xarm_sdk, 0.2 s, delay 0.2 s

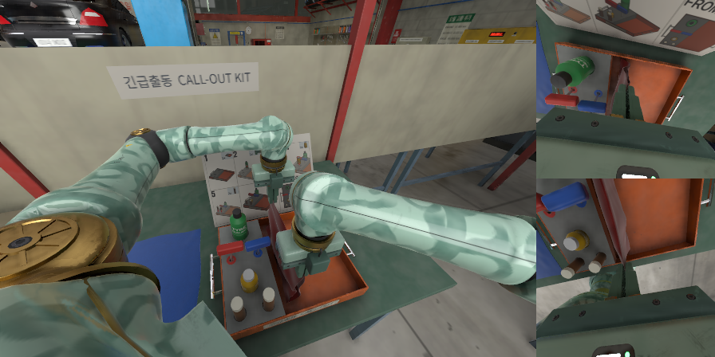R 328 117 170, -1 0 -100, 81 -58 -1, 3. L 455 300 171, 0 0 -100, 80 -60 0, 3. Base. Head 40 38. Camera 143 56 559, 60 51 -62, 64 -77 0
right.set_servo_cartesian([327.8, 116.9, 170.4, -179.5, 0.5, 54.4])
right.set_gripper_position(20)
left.set_servo_cartesian([454.8, 300.5, 171.5, -180.0, 0.4, 53.3])
left.set_gripper_position(20)
base.move(0.0, 0.0, 0.0)
head.move(40.0, 38.0)

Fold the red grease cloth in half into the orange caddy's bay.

right.set_servo_cartesian([373.5, 85.5, 129.6, -177.7, 0.7, 54.4])
right.set_gripper_position(32)
left.set_servo_cartesian([501.0, 268.4, 130.0, -178.2, 0.3, 52.8])
left.set_gripper_position(32)
base.move(0.0, 0.1, 0.0)
